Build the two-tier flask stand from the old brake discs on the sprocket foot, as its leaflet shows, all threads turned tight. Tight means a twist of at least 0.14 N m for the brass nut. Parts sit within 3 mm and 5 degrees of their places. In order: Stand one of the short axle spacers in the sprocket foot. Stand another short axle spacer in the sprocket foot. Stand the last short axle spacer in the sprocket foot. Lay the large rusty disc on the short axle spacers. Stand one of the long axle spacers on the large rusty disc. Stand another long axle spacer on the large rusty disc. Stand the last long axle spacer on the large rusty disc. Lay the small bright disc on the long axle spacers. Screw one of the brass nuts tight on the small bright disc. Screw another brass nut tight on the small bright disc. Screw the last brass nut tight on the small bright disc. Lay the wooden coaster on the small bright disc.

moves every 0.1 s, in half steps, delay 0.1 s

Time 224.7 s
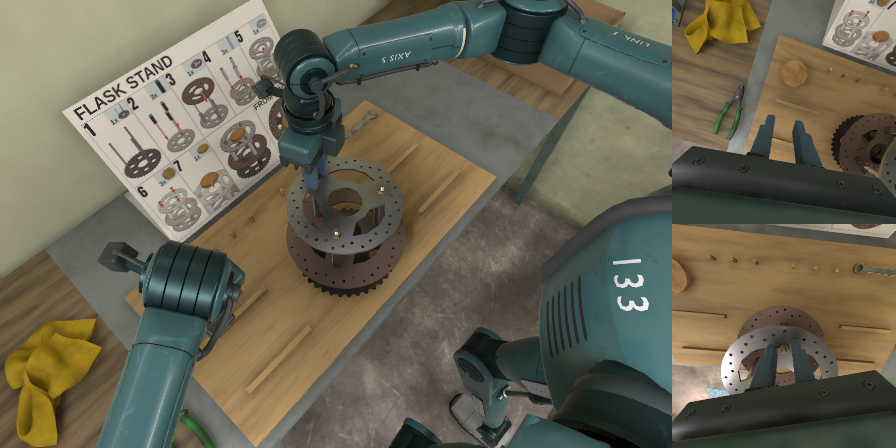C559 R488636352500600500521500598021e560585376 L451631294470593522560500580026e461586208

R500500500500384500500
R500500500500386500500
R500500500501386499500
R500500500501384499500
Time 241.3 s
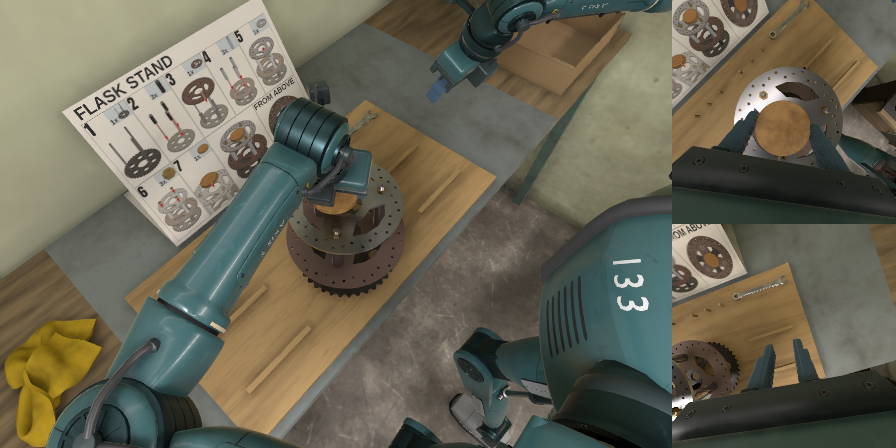C559 R542631394476593527575500567026e629585393 L498628342507592540598501481072e460587254

L513512505e504506510
Le500504500
hold
hold
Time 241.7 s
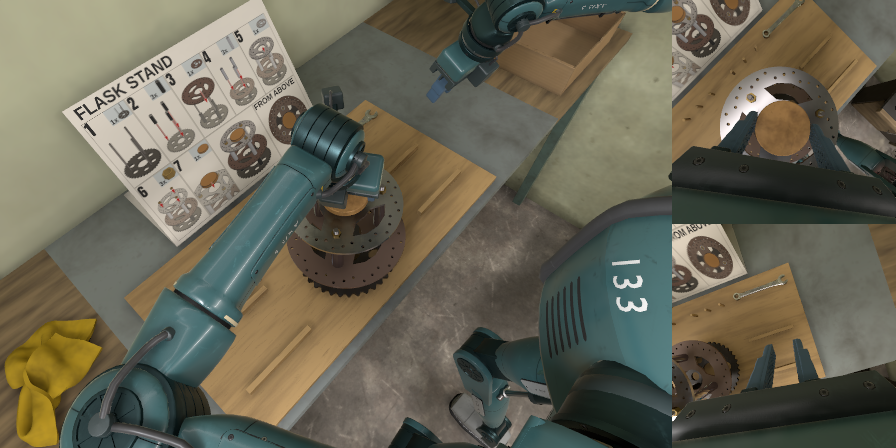C559 R542631394475593527574500567026e629584393 L499630343507592540598501481072e461588256

L500502500
L500506500499500499500
L500510500
L500510500
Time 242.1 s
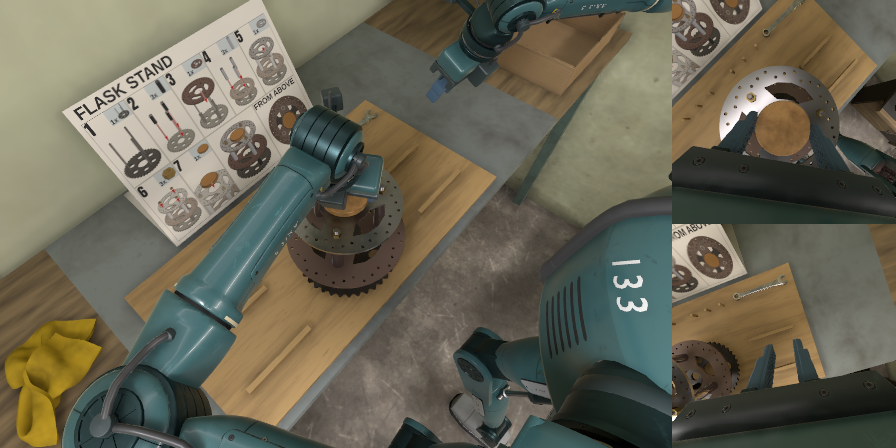C559 R542631394475593527574500567026e629584393 L499631343507592539598500481072e461589256

L500510500
L500510500
L499510499
L499510499
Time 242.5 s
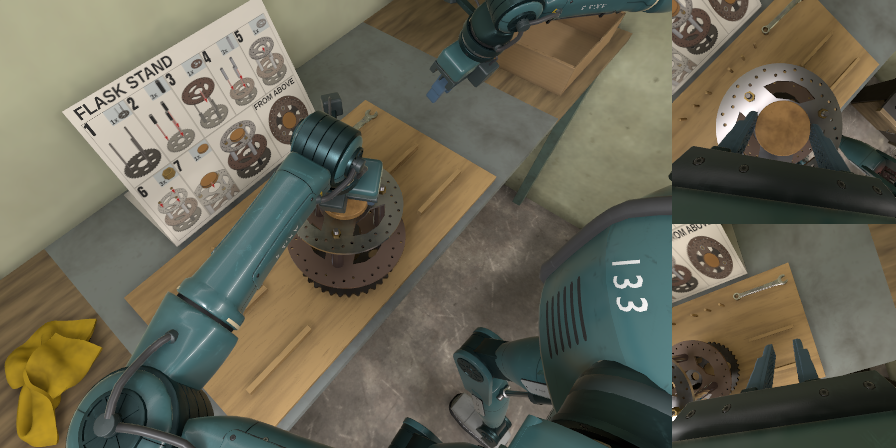C559 R542631394475593527575500567026e629584393 L499633343507592539598500481072e461590255

L500508500
hold
hold
L500504500500502500518
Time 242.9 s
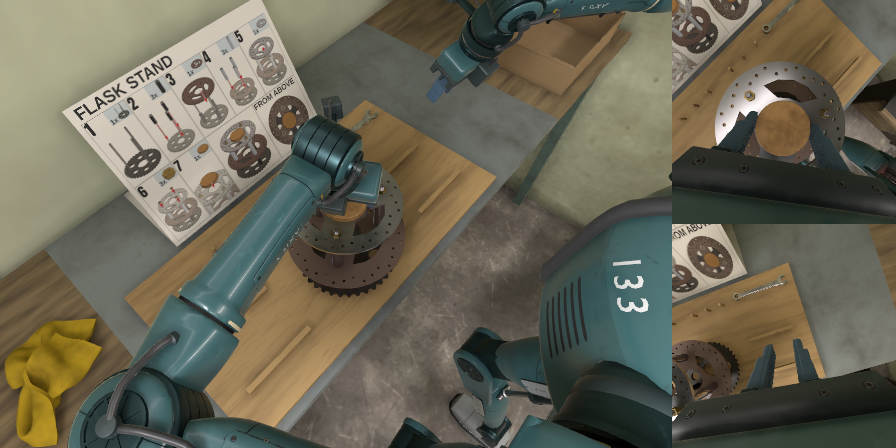C559 R542631394475593527575500567026e629584393 L499634343507592539598501481072e461590255

hold
hold
hold
hold
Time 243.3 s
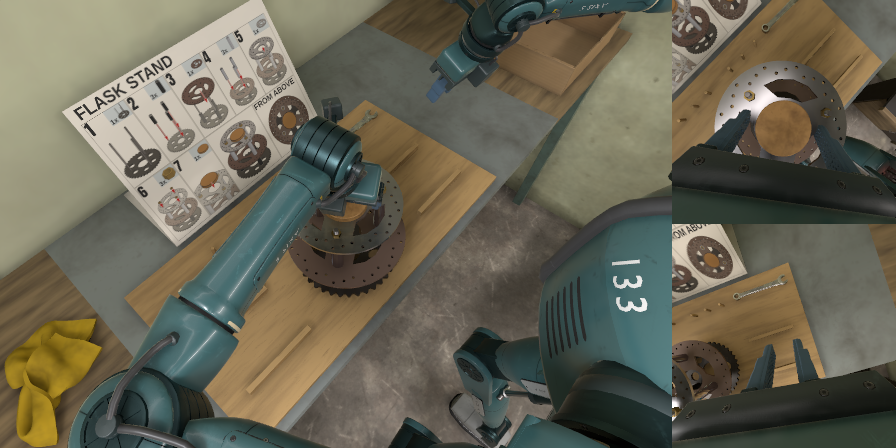C559 R542631394476593527575500567026e629584393 L499634343507592539598501480090e461591255

hold
L501484499
L500460497
L492444488500494500500
L478446476499484499500
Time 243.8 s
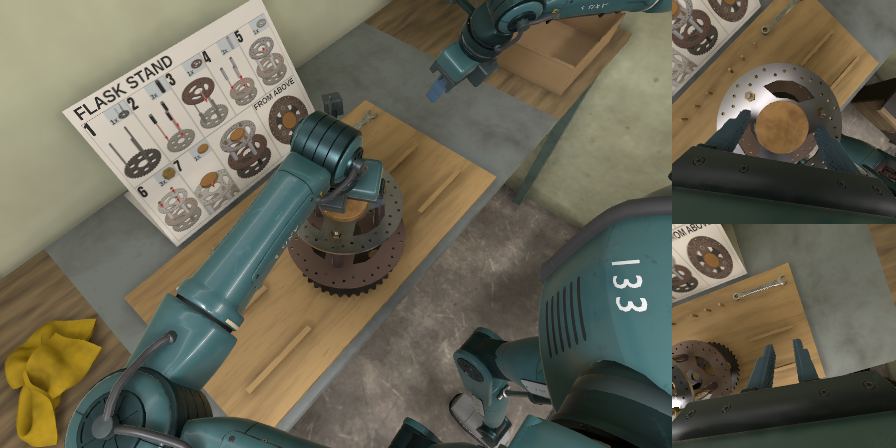C559 R542631394475593527575500567026e629584393 L499629342507592539598501480090e460587255

L465464467499476499500
L457486458499470499500
L451502455499464501500
L450508454499462501500
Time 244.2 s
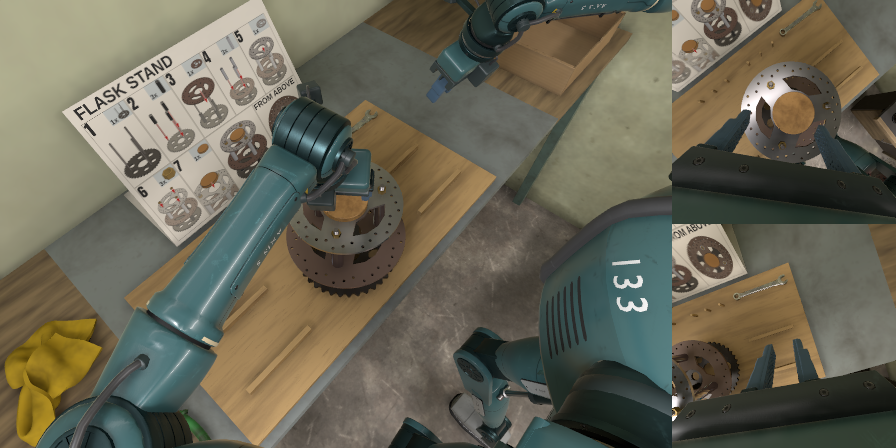C559 R542631394475593527574500567026e629584393 L492623335501592540600500499090e458585246

L450510454497464500500
L451510452499464499500e494494446
L450508454499462499500
L451506452499462501500
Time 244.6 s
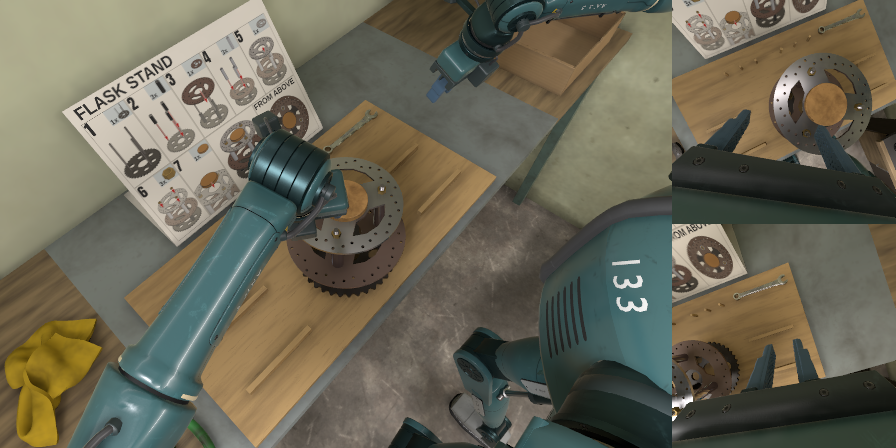C559 R542631394475593527574500567026e629585393 L481625325491592538597499526090e457584235

L451508452497464500500
L451510452497464500500
L451508452499464499500
L451508452499464501500
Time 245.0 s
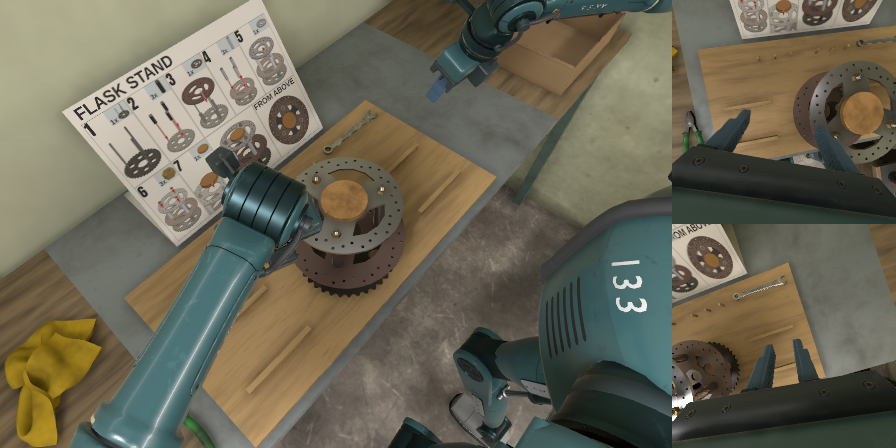C559 R542631394475593527574500567026e629585393 L471627315481593533586499551090e457585225

L450508451499464501500
L453510451497462500500
L450510448499464499500
L447512448499468499500
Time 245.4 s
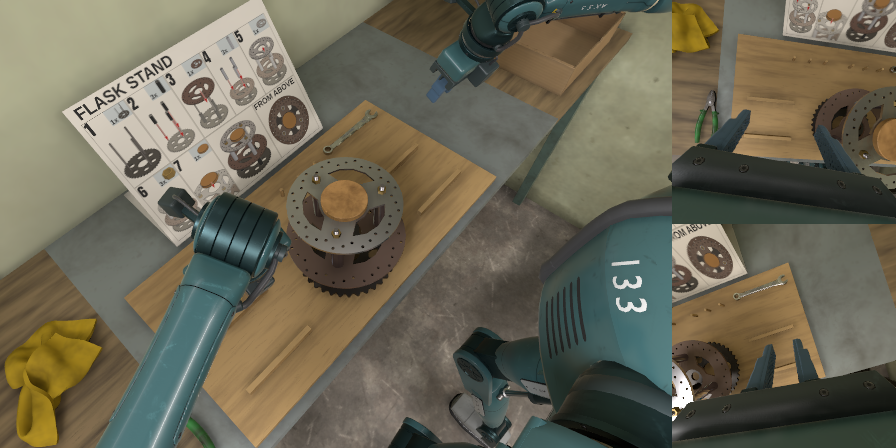C559 R542631394475593527574500567026e629585393 L461628304474593526570500572090e458585217

L450512451499476501500
L460512458
L473508473
L486502488
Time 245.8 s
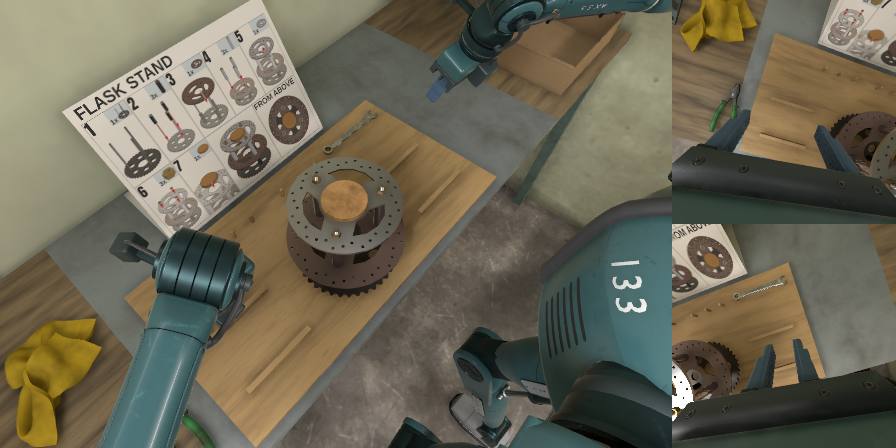C559 R542631394475593527574500567026e629585393 L452631295470593522559500581090e461586208

L497500497
hold
hold
hold
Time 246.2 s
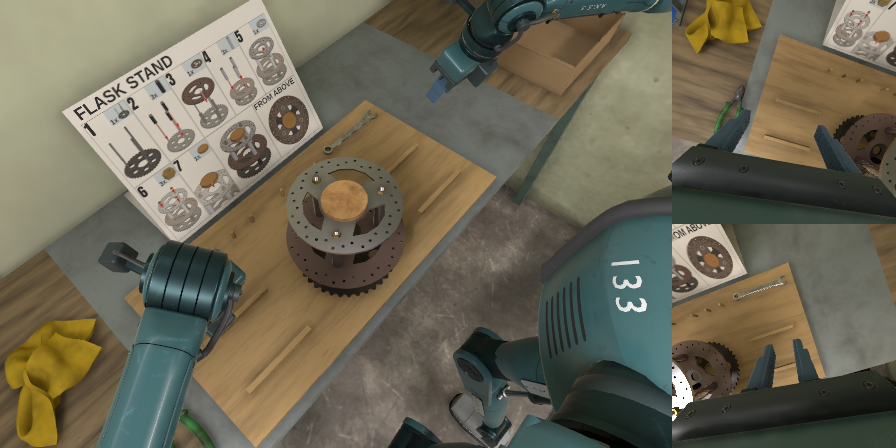C559 R542631394475593527575500567026e629585393 L451631294470593522559500580090e461586208

hold
hold
hold
hold
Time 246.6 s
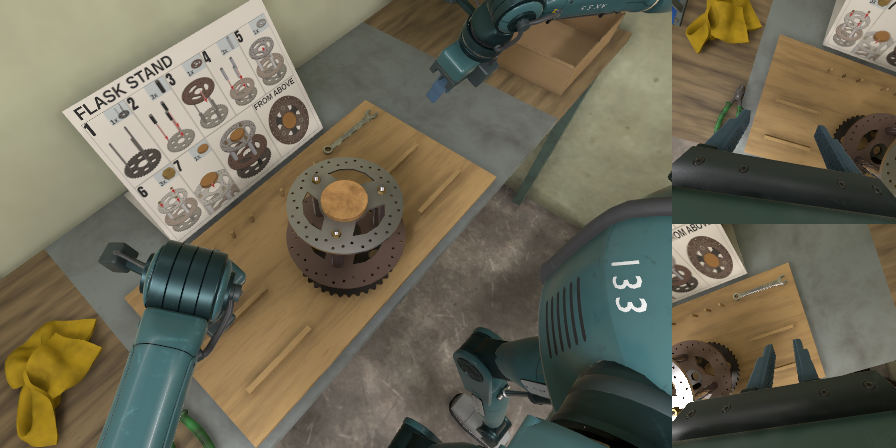C559 R542631394475593527575500567026e629585393 L451631294470593522559500580090e461586208

hold
hold
hold
hold
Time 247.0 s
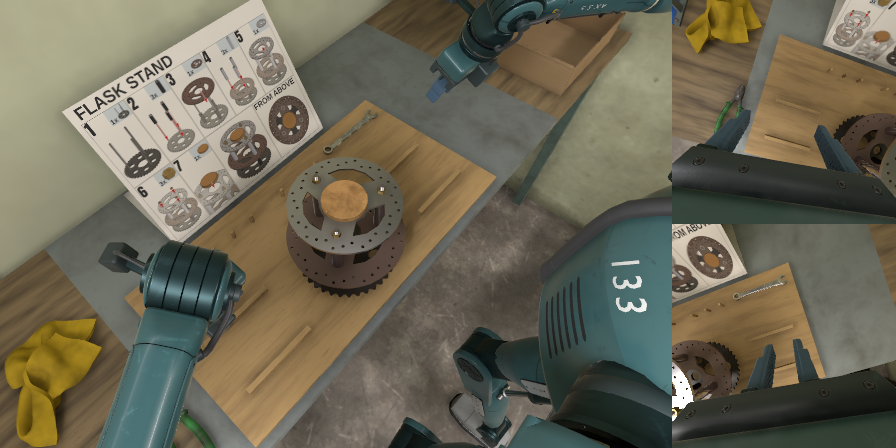C559 R542631394475593527575500567026e629585393 L451631294470593522559500580090e461586208

done
